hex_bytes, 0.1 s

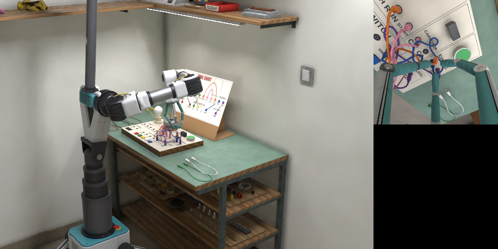R -62 1000 2723, 14 97 -17, 90 -20 -39, 22, tips 0 -17 199, 15 9 200, -16 8 200. Base. Camera 1935, 0 34 94, 100 0 0

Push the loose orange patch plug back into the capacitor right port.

8028068107ED8058C9E2C80080C8007E67F28018187F37FF800800800
